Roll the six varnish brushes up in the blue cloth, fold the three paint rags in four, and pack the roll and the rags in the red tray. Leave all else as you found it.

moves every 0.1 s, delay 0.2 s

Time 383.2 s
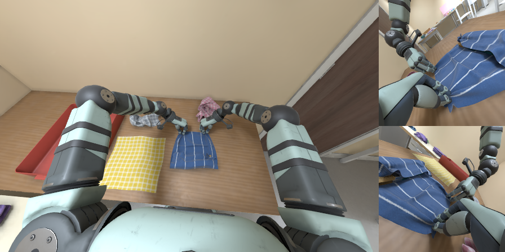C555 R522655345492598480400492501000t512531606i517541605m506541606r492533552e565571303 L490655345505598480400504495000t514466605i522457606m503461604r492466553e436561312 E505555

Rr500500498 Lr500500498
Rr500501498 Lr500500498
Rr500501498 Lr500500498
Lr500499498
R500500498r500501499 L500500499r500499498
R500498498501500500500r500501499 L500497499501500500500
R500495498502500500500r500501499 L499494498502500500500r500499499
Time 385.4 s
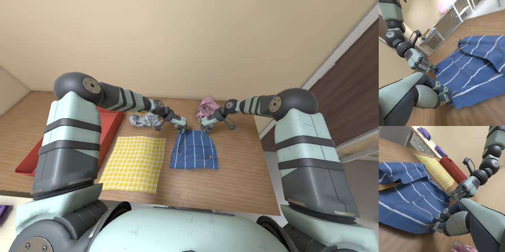C555 R523647342493599492400493500000t513531606i520540605m505541606r491536547e563555301 L490647342506599492400505496000t514464605i522457606m505461605r492464547e434550308 E505555

R501489490506500499500 L500488491506500500500
R501489490506500499500 L500488490506500500500
R501489489506500499500 L500489489506500500500
R501489489506500500500 L499489488506500499500
R501489489505500500500 L499489489505500499500
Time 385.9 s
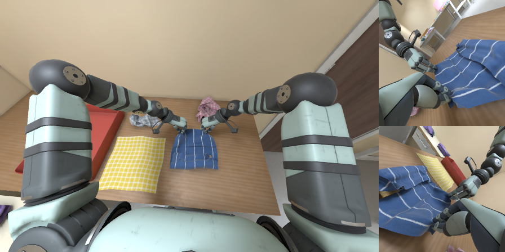C555 R523641338495600503400495499000t513531606i520540605m505541606r491536547e560543298 L489641338505600503400505497000t514464605i522457606m505461604r492464547e432541305 E505555

R500490489505500499500 L500490489505501500500
R500491489505500499500 L500492489505500500500
R501492489505500500500 L500492490505500500500
R501493490504500500500 L500492490504500500500
R500494491503500500500 L500494491504500500500
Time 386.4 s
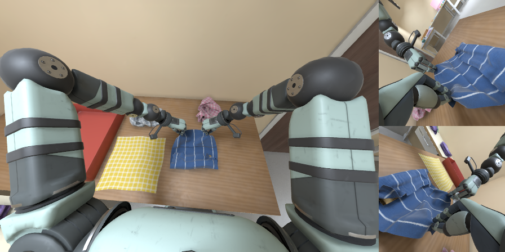C555 R523636333496599513400496499000t513531606i520540605m505541606r491536547e557534294 L489636333506599513400506498000t514464605i522457606m505461604r492464547e430534301 E505555

R500496495502500500500 L500496495
R500498498
hold
hold
hold
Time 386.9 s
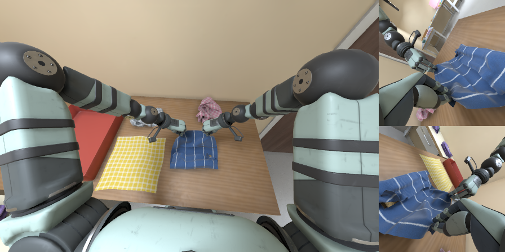C555 R524634331496598517400496499000t513531606i520540605m505541606r491536547e557530291 L489633331506598518400507498000t514464605i522457606m505461604r492464547e430530299 E505555

hold
L501499498
hold
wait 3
B499500500
B497500500
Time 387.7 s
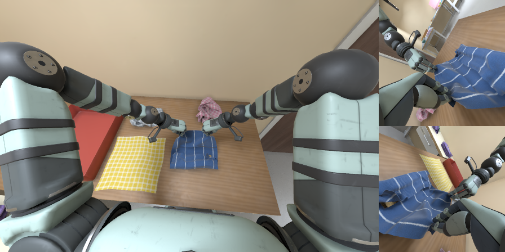C555 R523634331496598517400496499000t513531606i520540605m505541606r491536547e557530291 L489633331506598517400507499000t514464605i522457606m505461604r492464547e430530298 E505555

B495499500
B493499500
B491499500
B490499500
B489499500
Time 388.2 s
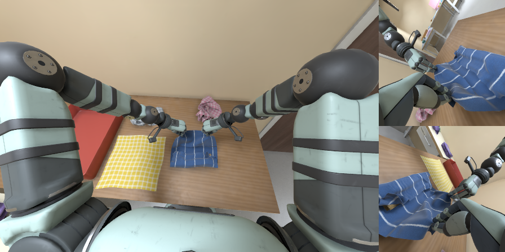C555 R523634331496598517400496499000t513531606i520540605m505541606r491536547e557530291 L489633330506598517400507499000t514464605i522457606m505461604r492464547e430530299 E505555

B488499500
B487499500
B487499500
B486499500
B484499500
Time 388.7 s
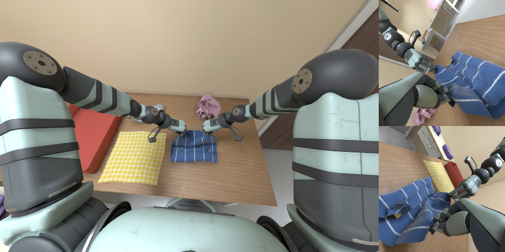C555 R523634331496598517400496499000t513531606i520540605m505541606r491536547e557530292 L489633331506598517400507498000t514464605i522457606m505461604r492464547e430530299 E505555

B484499500
B484498500
B484498501
B484498501
B484499500
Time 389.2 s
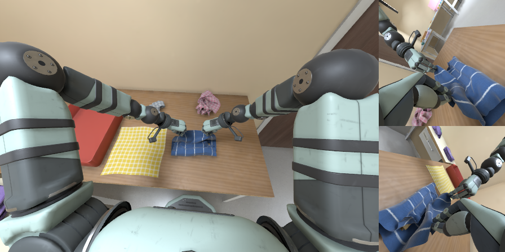C555 R524633331496598517400496499000t513531606i520540605m505541606r491536547e557530292 L489633331506598518400507499000t514464605i522457606m505461604r492464547e430530299 E505555

B485499500
B485499500
B486499500
B487499500
B488499500
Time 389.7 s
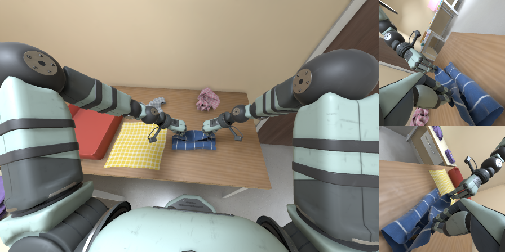C555 R524634331496598517400496499000t513531606i520540605m505541606r491536547e557530292 L489633331506598517400507499000t514464605i522457606m505461604r492464547e430530299 E505555

B489499500
B491499500
B493499500
B494499500
B495499500
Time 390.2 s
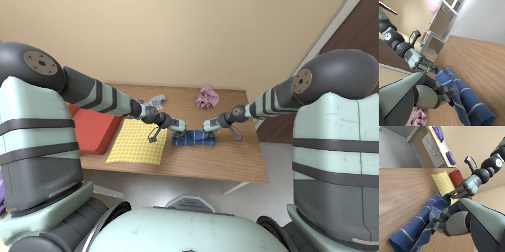C555 R524634331496598517400496499000t513531606i520540605m505541606r491536547e557530292 L489633331506598518400507499000t514464605i522457606m505461604r492464547e430530299 E505555

B496500500
hold
hold
hold
hold
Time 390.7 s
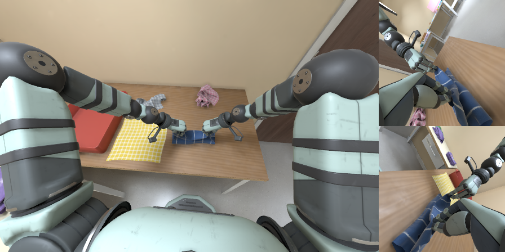C555 R523634331496598517400496499000t513531606i520540605m505541606r491536547e557530292 L489633331506598518400507499000t514464605i522457606m505461604r492464547e430530299 E505555

hold
hold
R500501496504500500500 L500501496504500500500
R500504493508500499500 L500504493508500499500
R501505490510500499500 L499505491510500499500
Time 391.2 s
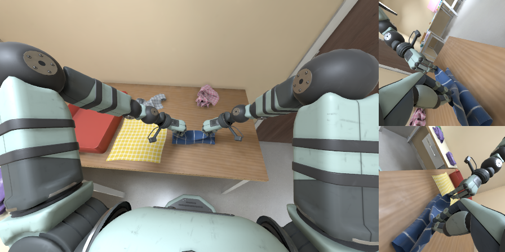C555 R523634331496598518400496499000t513531606i520540605m505541606r491536547e557530291 L489633331506598518400507499000t514464605i522457606m505461604r492464547e430530298 E505555

R501505490511500499500 L499506490510500499500
R501506490511500499500 L500506489511500499500
R501507490512500499500 L500507489512500499500
R501507490513500499500 L499508490513501499500
R501507489513500499500 L499508490513501499500
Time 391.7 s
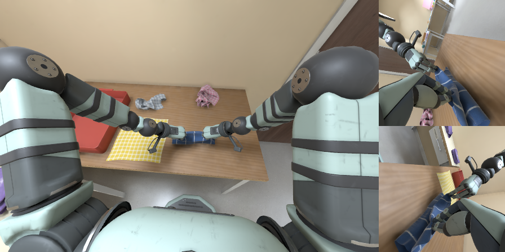C555 R524637327498593537400498498000t513531606i520540605m505541606r491536547e555529291 L489637327508593537400509500000t514465605i522457606m505461604r492464547e428532299 E505555

R500508489513500499500 L499508489513500499500
R500508489512500499500 L500508489513500499500m500503499
R501508489512500499500 L500507489512500499500
R501507490512500500500 L500507490511500499500
R501507490511500500500 L500507491511500499500
